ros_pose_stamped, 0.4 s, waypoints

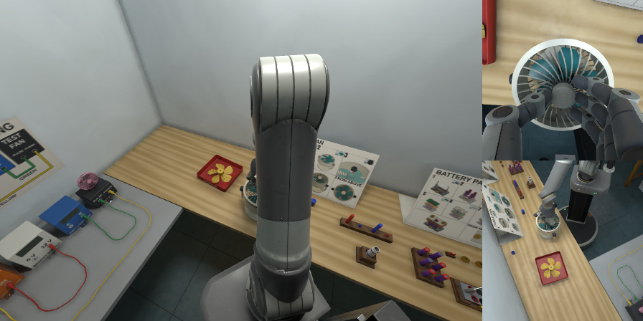R 428 -201 188, -4 -3 -100, -73 -68 5, 36, tips 0 -29 176, 30 24 177, 0 30 179, -30 23 177. Base. Head -27 46. Camera 13 120 891, 62 -31 -72, -45 -89 0
pose: {position: {x: 0.4279, y: -0.2012, z: 0.1881}, orientation: {x: 0.916, y: -0.401, z: -0.011, w: 0.021}}
gripper: {position: 0.0357}
thumb: {thumb_x: 0.0000, thumb_y: -0.0287, thumb_z: 0.1758}
index: {index_x: 0.0303, index_y: 0.0237, index_z: 0.1774}
middle: {middle_x: 0.0000, middle_y: 0.0303, middle_z: 0.1788}
ring: {ring_x: -0.0303, ring_y: 0.0233, ring_z: 0.1774}
base: {forward: 0.0000, left: 0.0000, turn_left: 0.000}
head: {pan: -0.468, tilt: 0.801}

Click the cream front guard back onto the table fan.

pose: {position: {x: 0.4273, y: -0.2014, z: 0.1759}, orientation: {x: 0.916, y: -0.402, z: -0.010, w: 0.020}}
gripper: {position: 0.0212}
thumb: {thumb_x: 0.0000, thumb_y: -0.0231, thumb_z: 0.1739}
index: {index_x: 0.0303, index_y: 0.0246, index_z: 0.1773}
middle: {middle_x: 0.0000, middle_y: 0.0233, middle_z: 0.1768}
ring: {ring_x: -0.0303, ring_y: 0.0231, ring_z: 0.1774}
